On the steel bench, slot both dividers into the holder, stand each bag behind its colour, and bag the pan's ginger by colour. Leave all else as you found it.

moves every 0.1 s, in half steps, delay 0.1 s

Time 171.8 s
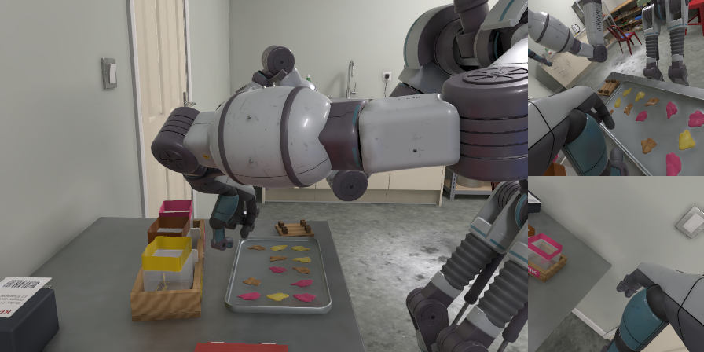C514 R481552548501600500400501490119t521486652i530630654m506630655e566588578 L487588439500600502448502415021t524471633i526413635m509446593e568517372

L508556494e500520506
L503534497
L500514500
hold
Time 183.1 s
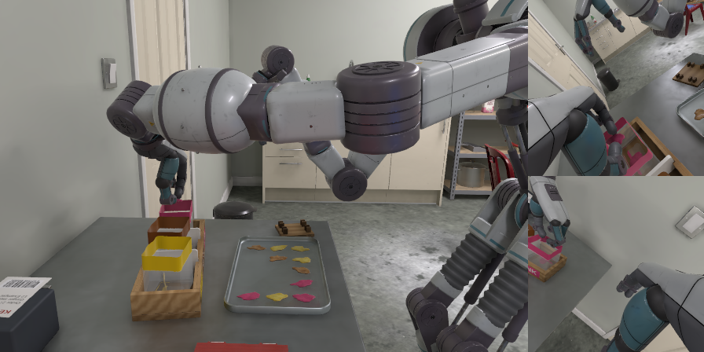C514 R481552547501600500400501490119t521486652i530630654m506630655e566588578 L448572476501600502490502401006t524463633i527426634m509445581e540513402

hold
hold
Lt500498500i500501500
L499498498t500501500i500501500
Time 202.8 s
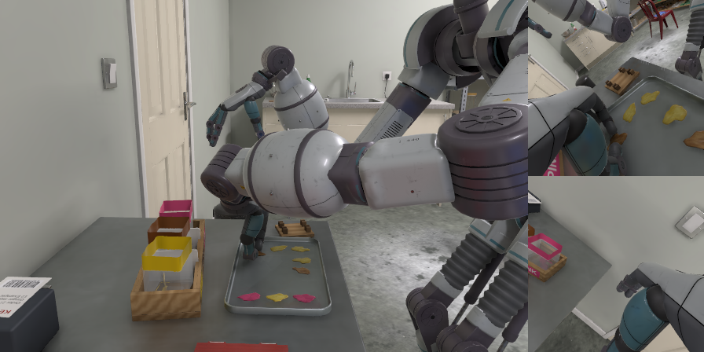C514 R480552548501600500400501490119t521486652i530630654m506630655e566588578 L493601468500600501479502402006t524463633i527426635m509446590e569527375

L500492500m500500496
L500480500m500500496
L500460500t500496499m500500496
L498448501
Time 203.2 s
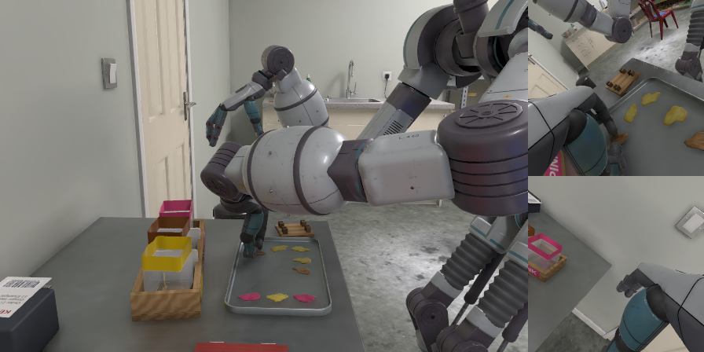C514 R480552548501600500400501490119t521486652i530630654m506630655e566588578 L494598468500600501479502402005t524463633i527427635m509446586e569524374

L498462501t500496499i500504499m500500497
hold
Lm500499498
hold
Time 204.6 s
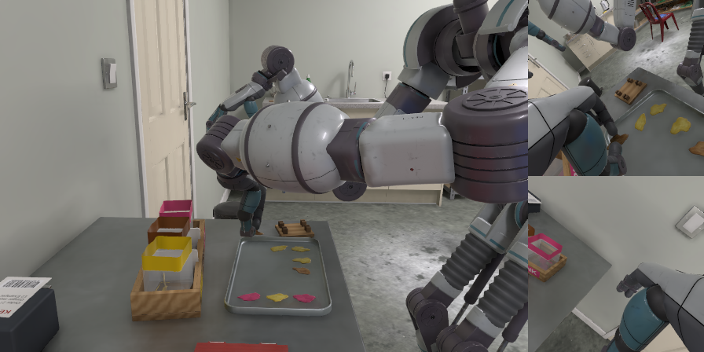C514 R480551548501600500400501490119t521486652i530630654m506630655e566588578 L490584467500600502479502402005t524462634i527428635m509446582e567518373

L410458461e458482530
L402464456e452482537
L404472455e450484542
L404472455e446484548
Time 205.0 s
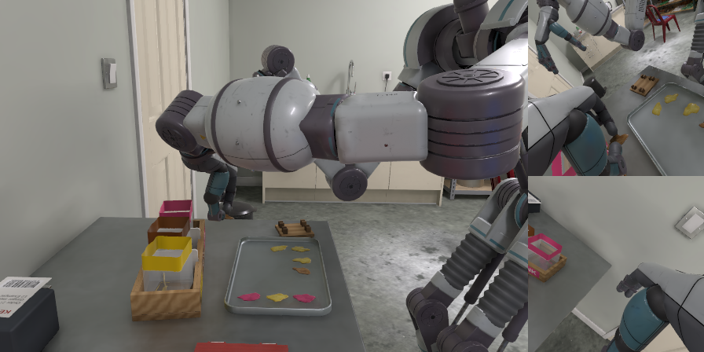C514 R480552548501600500400501490119t521486652i530630654m506630655e566588578 L471574458501600502479502402005t524462634i527428635m509446582e557515381

L404476457e445482555
L410486459e446484559
L437504474
L469518487
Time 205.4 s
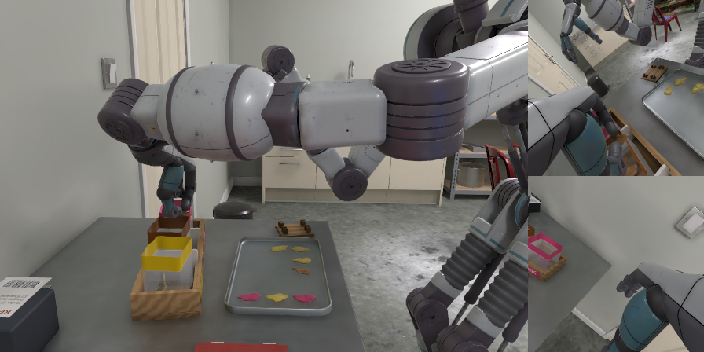C514 R480552548501600500400501490119t521486652i530630654m506630655e566588578 L451570449501600503479503402005t524462634i527428635m509446582e546512393

L491518495
hold
hold
hold
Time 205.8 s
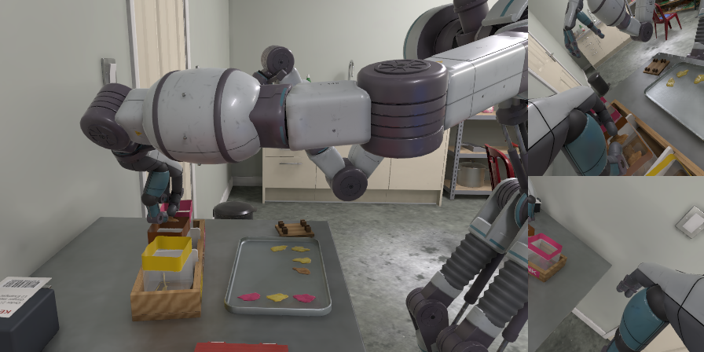C514 R481552548501600500400501490119t521486652i530630654m506630655e566588578 L450572449500600502479502402005t524462634i527428635m509446582e545513394

Li500502499m500499499
L500498500t500499500i500501500m500500499
Lt500501500i500499500m500501500
L500496500m500501501
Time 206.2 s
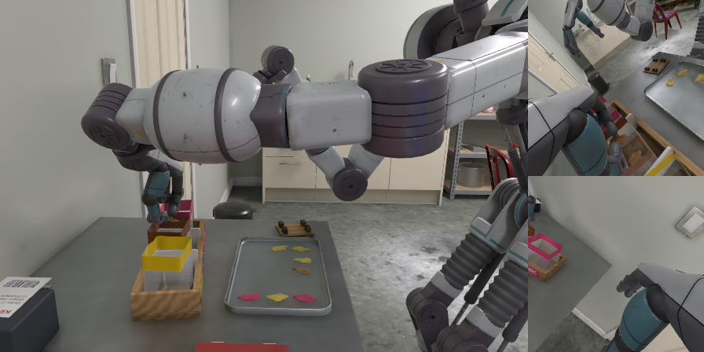C514 R480552548501600500400501490119t521486652i530630654m506630655e566588578 L450572449500600502479502402005t524462634i527428636m509446581e545512394

L500496500t500502500i500499500
L502492499t500503500i499494500m500500505
L517492499500504500500t500506500i499491500m500500507
L539496499500506500500t500508502i498489500m500500508
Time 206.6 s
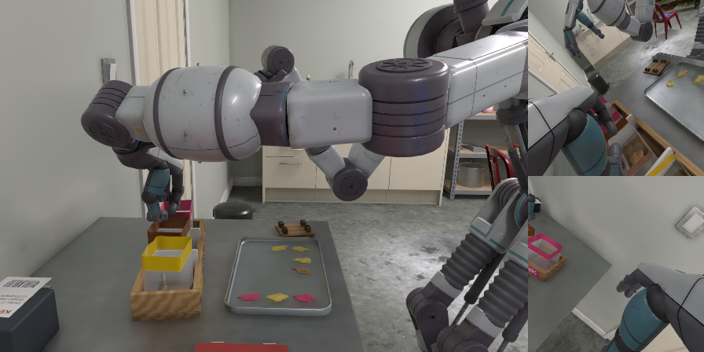C514 R480552548501600500400501490119t521486652i530630654m506630655e566588578 L450571449500600502479502402009t524465634i526424636m509446585e546512392

L565510499500510500500t500507500i499491500m500499506e539506454
L586524499502514499500t500503499e549510445
L595532500502518499500t500499499e554516447
L597534499502518499500m499500501e556518451
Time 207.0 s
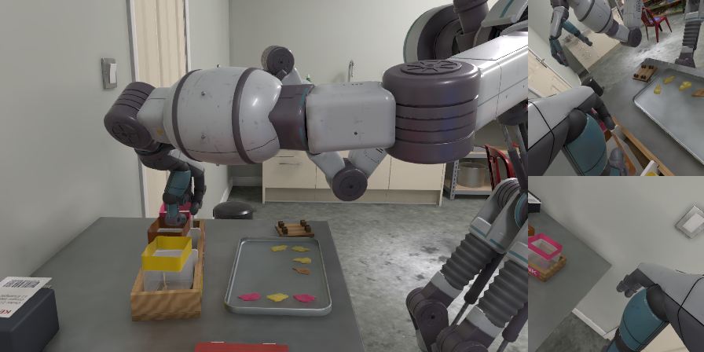C514 R481552548501600500400501490119t521486652i530630654m506630655e566588578 L465574448500600501470501404022t524472633i525413636m509445592e556514381

L598534501501518497500e554516454
L600536500501518497500m500500501e553514456
L600536500501518497500e553512461
L599534498501518497500e552510463
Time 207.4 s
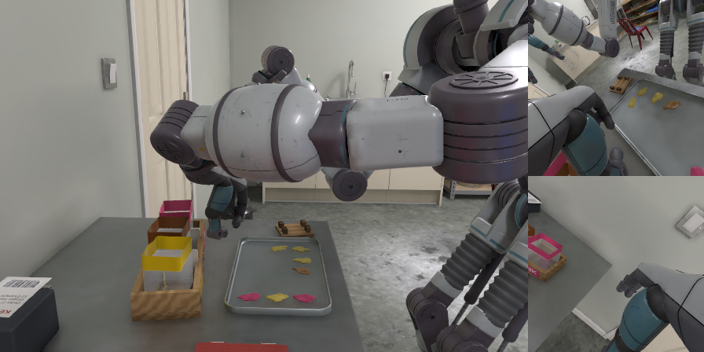C514 R480552548501600500400501490119t521486652i530630654m506630655e566588578 L489582448500600501456501410021t524470634i525413636m509445593e568517372

L600534500501518497500e551508466
L598536501501518497500e550508469
L586538499502516499500
L574546500501514497500
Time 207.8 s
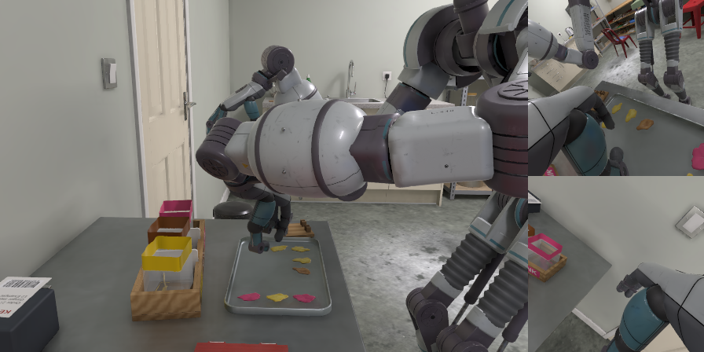C514 R481552548501600500400501490119t521486652i530630654m506630655e566588578 L507589448500600501446501416021t524470634i525413636m509445593e579519365

L543540500501510497500
L515528500
L502514499
L500506500
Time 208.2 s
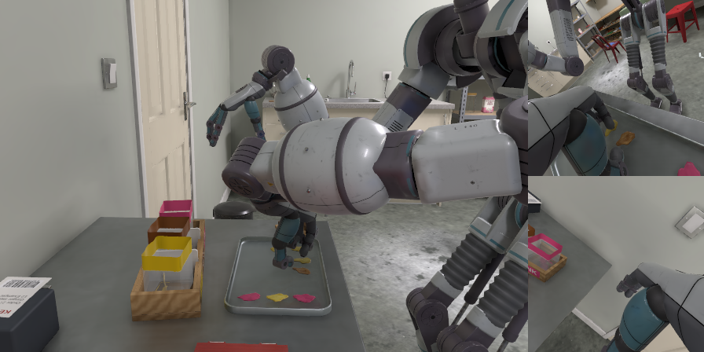C514 R480552548501600500400501490119t521486652i530630654m506630655e566588578 L515596448501600502442502419021t524470634i525413636m509445593e582521364

hold
hold
L509510496t500499500i500502500
L517522493t500495500i500505500
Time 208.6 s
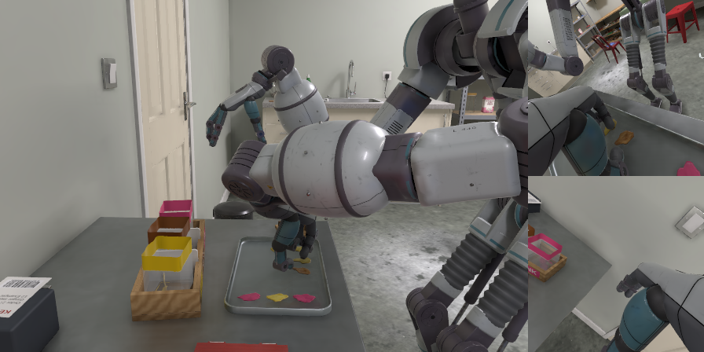C514 R480552548501600500400501490119t521486652i530630654m506630655e566588578 L516597448501600502442502419020t524470634i525413636m509445593e582521364

L515524494i501505500
L507516497i501505500
L502508499i500505500
L500504500t500499500i500505500
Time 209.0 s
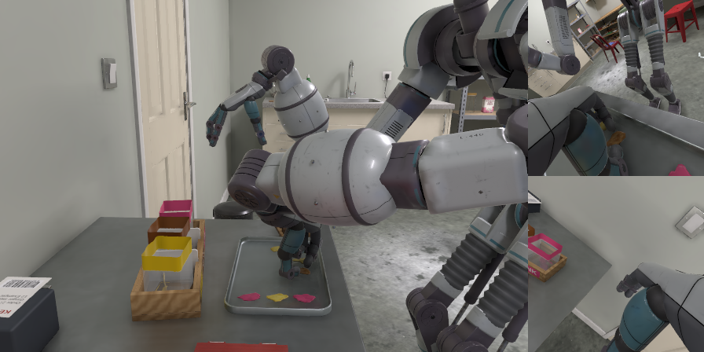C514 R481552548501600500400501490119t521486652i530630654m506630655e566588578 L518601447501600502442502419012t524465634i526420635m509445593e584523363

L500502500t500498500i500505500
Lt500497500i500505500
Lt500496500i500505500
Li500505500
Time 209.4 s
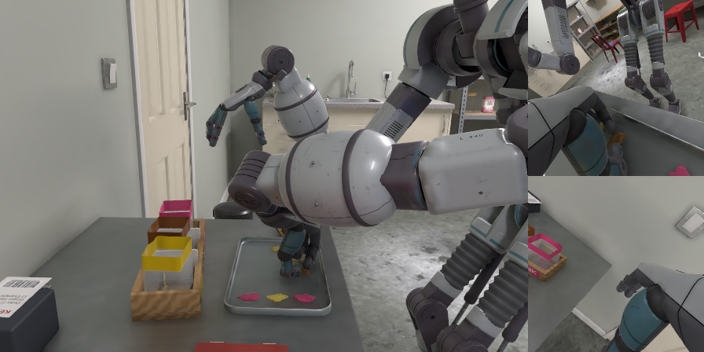C514 R481552548501600500400501490119t521486652i530630654m506630655e566588578 L518601447501600502442502419007t524463634i527425635m509445593e584523363

Lt500500499i500501499
Lt501498498i501503498m500500497
Lm500501496
L500500500t501496499i501504499m500501496
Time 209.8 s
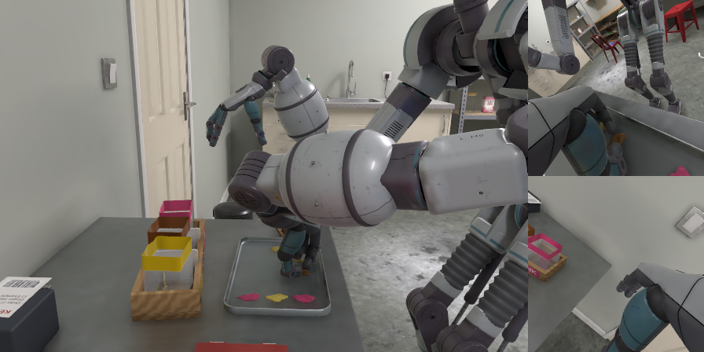C514 R481552548501600500400501490119t521486652i530630654m506630655e566588578 L518601447501600502442502419006t524463633i527427635m509445591e584523363

L500492500t500496499m500500496
L500480500m500500496e498484496
L500460500t500496499i500504499m500500496
L498446501
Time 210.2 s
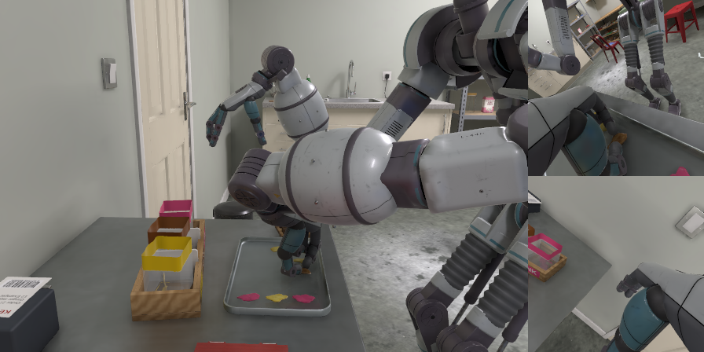C514 R480552548501600500400501490119t521486652i530630654m506630655e566588578 L518598447501600502442502419005t524462633i527428635m509446586e584520362

L500464500t500495499m500500496
L500488500t500497499i500503499m500499497
L500500500i500502499m500499499
Lm500500502
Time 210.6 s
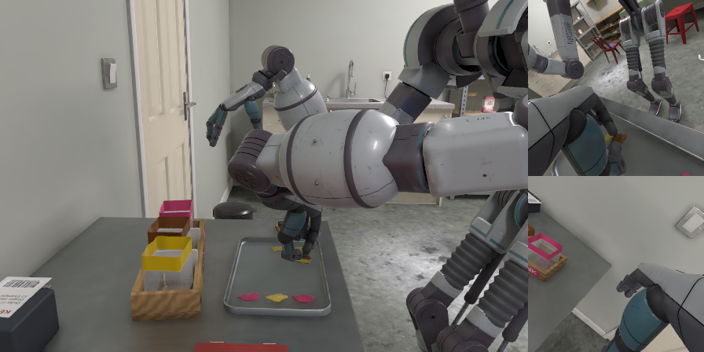C514 R481552548501600500400501490119t521486652i530630654m506630655e566588578 L518592447501600502442502419004t524462634i527428636m509445582e584519362

Lm500500503
hold
L489490500
L466474501
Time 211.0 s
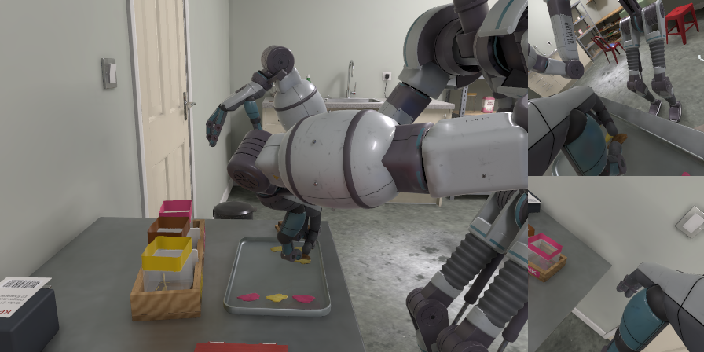C514 R481552548501600500400501490119t521486652i530630654m506630655e566588578 L517591447501600502442502419004t524461633i527428636m509445584e584519362

L440466501
L419468503e444492532
L408470503e434492540
L405468505498500501500e432492545
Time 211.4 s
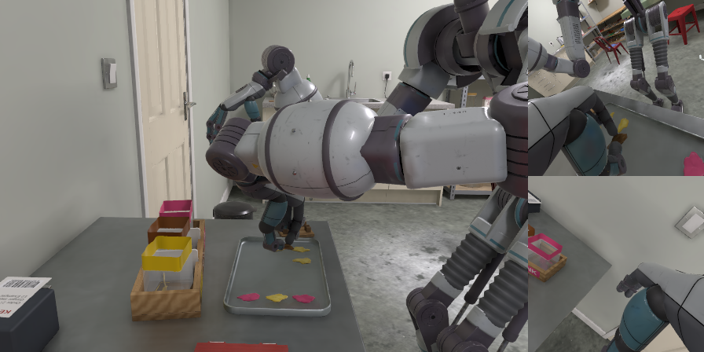C514 R481552548501600500400501490119t521486652i530630654m506630655e566588578 L504585447502600502442503419004t524461633i527428636m509445584e573517369

L404470503e434492549
L402470504e433488552
L402470504i500503498e432486556
L404470503t500496499i501504498e434486560
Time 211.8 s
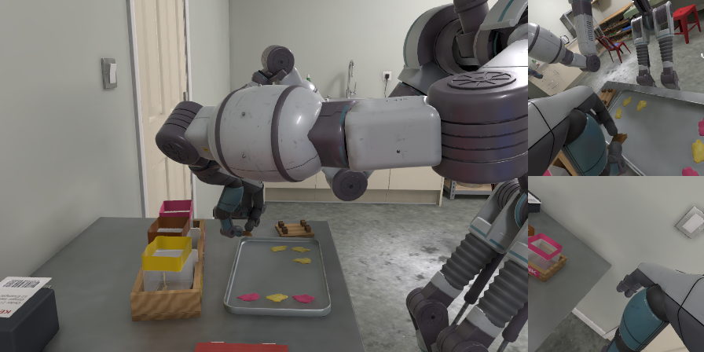C514 R481552548501600500400501490119t521486652i530630654m506630655e566588578 L483578448502600502442503419004t524461633i527428636m509445585e558515380

L404468503m500500499e434482566
L404470503t500495498i501505498m500500498e433480573
L405474505m500500497e433478579
L409482505e436478585
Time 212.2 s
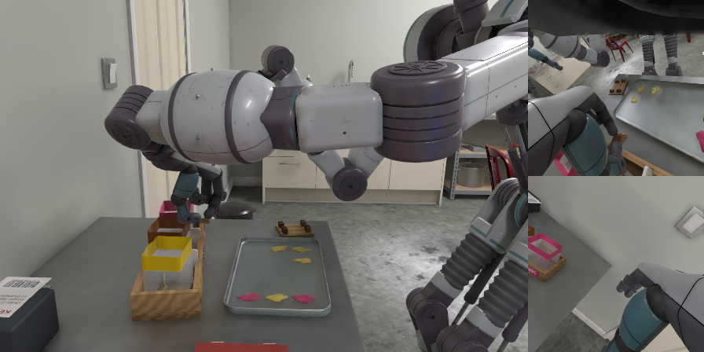C514 R481552548501600500400501490119t521486652i530630654m506630655e566588578 L460571449502600503442503419004t524461634i527429636m509445582e543511396

L430496503
L461512501
L487520499
L497512497t500496498i500503498
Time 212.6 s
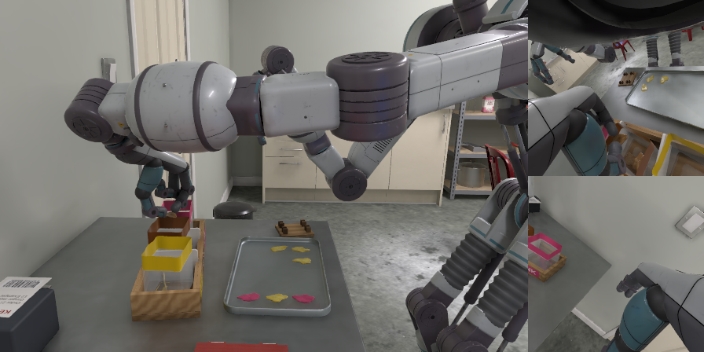C514 R480552548501600500400501490119t521486652i530630654m506630655e566588578 L450572450502600502442503419004t524461634i527429636m509445581e536510408

Lt500497499i500503499m500500501
Lm500500502
Lm500500503
Lt500498499i500501499m500500501
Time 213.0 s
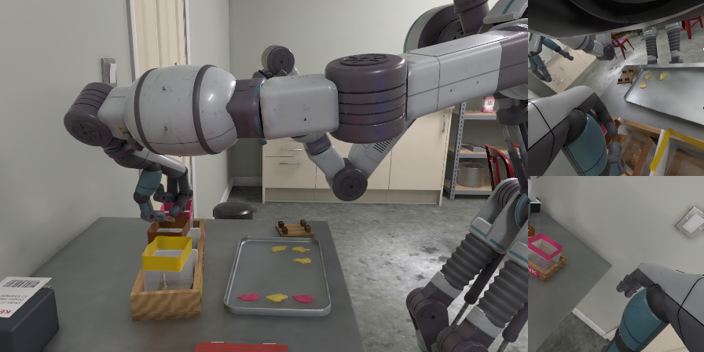C514 R480552548501600500400501490119t521486652i530630654m506630655e566588578 L450572450501600502442502419004t524461634i527429636m509445583e536510407

L502498499t500500499i500500499m500500498
Lt500501500
L500496500i500499500
L498496501t500502500i500498500
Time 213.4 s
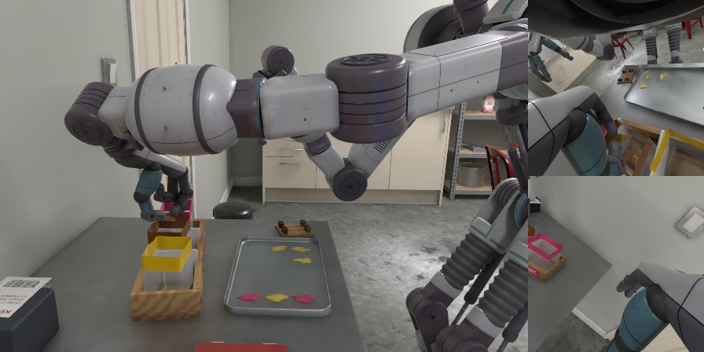C514 R481552548501600500400501490119t521486652i530630654m506630655e566588578 L450572449501600502442502419005t524462634i527428635m509445582e536510407

L498494501t500502500i499496500m500500502
L512494502500496500500t500505500i499492500m500501506
L529492503500492500500t500507501i499490500m500500507
L555502503500484500500t501509501i499489500m500500507
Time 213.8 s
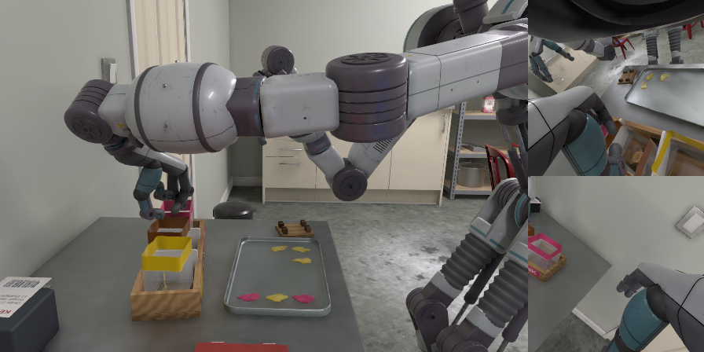C514 R480552548501600500400501490119t521486652i530630654m506630655e566588578 L452571450501600501444502417014t524467634i526420635m509446587e539511403

L581516508500474500500t500507500i499492500m500500505e574516400
L597526510502468499500t500503499
L602528510502466499500t500500499m500500502
L602532510504466498500
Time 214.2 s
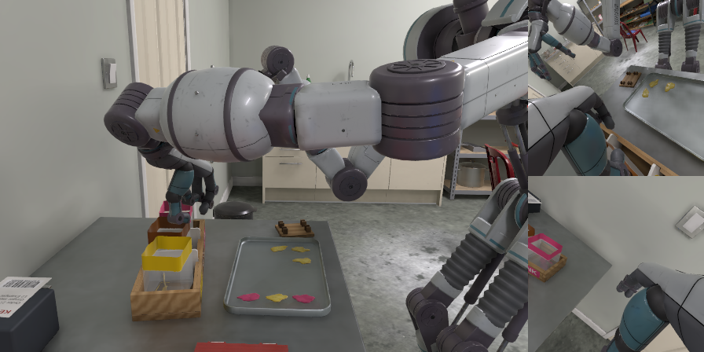C514 R481552548501600500400501490119t521486652i530630654m506630655e566588577 L468574451500600500460501408024t524473634i525412635m509446592e556515382

L602532512504466500500t500499500e596514419
L602532512504466500500e597504425
L603530509502466499500e595500432
L603534509502466499500e594500440
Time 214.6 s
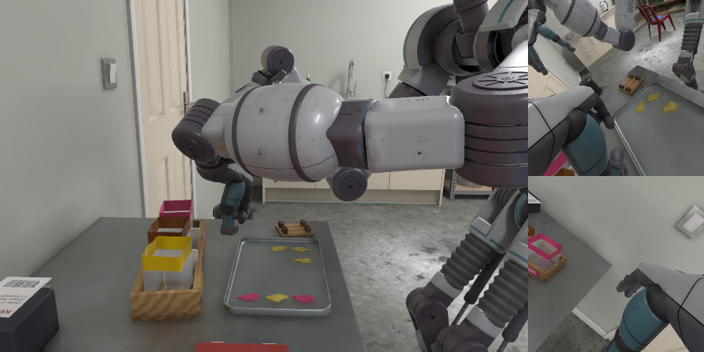C514 R480552548501600500400501490119t521486652i530630654m506630655e566588578 L490581454500600501484501401023t524472633i525412635m509446593e576516366

L602534512504466498500e593498447
L593540511504468498500e584498457
L579552508502472499500e569504469
L556552505502480499500e548506480
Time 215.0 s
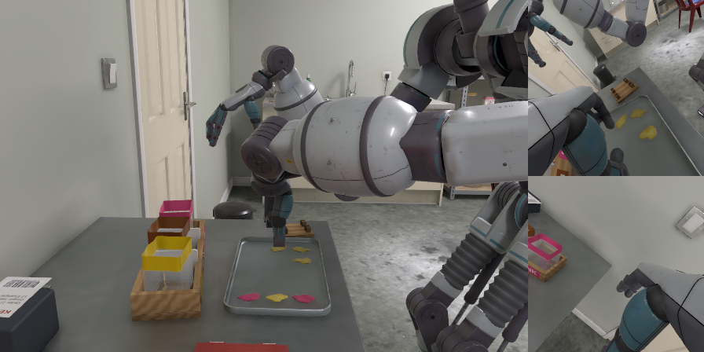C514 R481552548501600500400501490119t521486652i530630654m506630655e566588578 L510589456500600501509501400023t524472633i525412635m509446593e593516356

L527540502502490499500
L507524501
hold
L500502500
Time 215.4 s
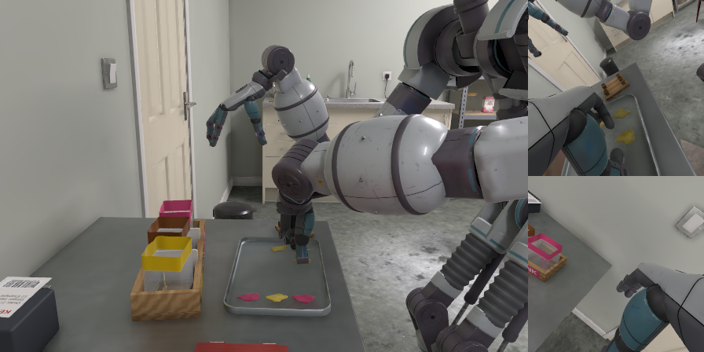C514 R480552548501600500400501490119t521486652i530630654m506630655e566588578 L516597457500600502516502401023t524472633i525412635m509446593e596517355

hold
hold
L510510504501506502500t500496500i500504500
L523522508501510502500t500495500i500505500
